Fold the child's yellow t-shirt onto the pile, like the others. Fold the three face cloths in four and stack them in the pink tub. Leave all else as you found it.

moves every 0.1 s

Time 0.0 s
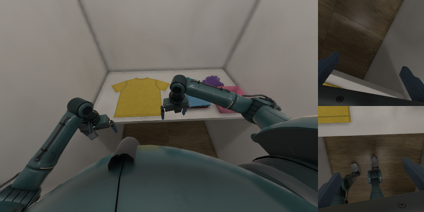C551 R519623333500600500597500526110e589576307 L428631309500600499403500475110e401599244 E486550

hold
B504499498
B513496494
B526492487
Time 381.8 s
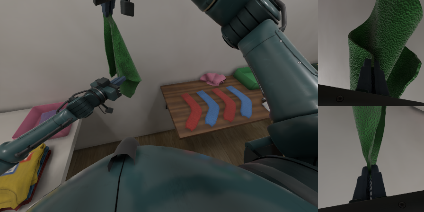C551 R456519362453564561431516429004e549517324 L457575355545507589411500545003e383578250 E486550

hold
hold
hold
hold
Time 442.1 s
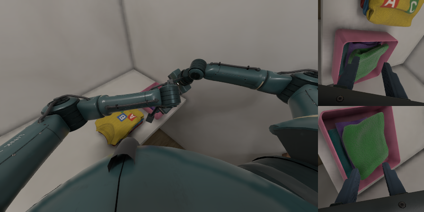C551 R511601362456582537442443558041e603552308 L491601337472579555433443548041e434563293 E486550

R493488496494502496505 L481489482493500496505e475484501
R492488496494502495500 L476488481493499497500e470476501
R491488496494503495504 L473488479493499497505e467473499
R489488497494503496500e484490512 L470489478493500497500e465472496
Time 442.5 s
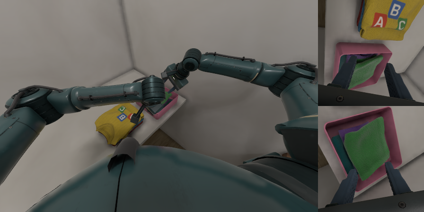C551 R507596360463588531440452564050e597549313 L480595328476585546430452552051e421554293 E486550

R489489497494503496505 L467489477493500497504e461471491
R489489498494503496500 L463489475492500497500e458468486
R488489498495502496505 L461490473492499497505e455476480
R486488498495502496500 L458489472493499496500e453485473
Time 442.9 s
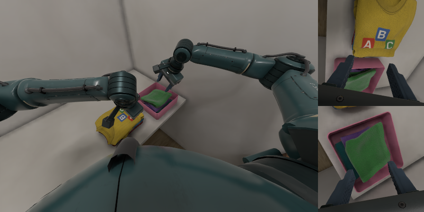C551 R502592360470592525440461570060e590545318 L465591317480591537427461557060e403543287 E486550

R487489498494503496500 L459490473493500497500
R492494499496502497500 L473494482495500498500
R497497500
hold
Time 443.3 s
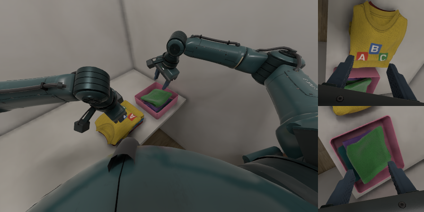C551 R499588359474594522441466573060e584543321 L456588311483593532426466559060e391540278 E486550

hold
hold
hold
hold
R499501501
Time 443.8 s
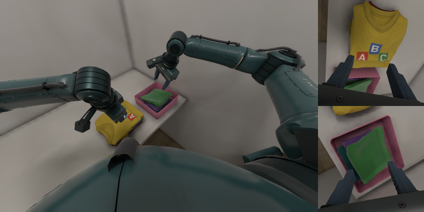C551 R499588359474594522441466573060e584543321 L456588311483593532426466559060e391541279 E486550

hold
hold
hold
hold
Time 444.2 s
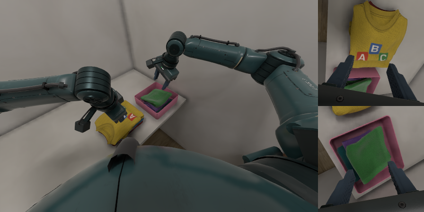C551 R499588359474594522440466573060e584543321 L456588311483593532426466559060e392541279 E486550

hold
hold
hold
hold
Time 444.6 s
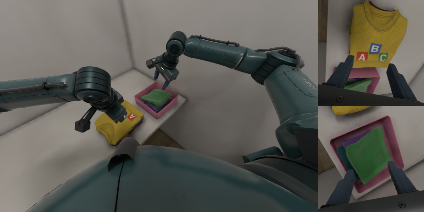C551 R499588359474594522440466573060e584543321 L456588311483593532426466559060e392541279 E486550

hold
hold
hold
hold
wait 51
done
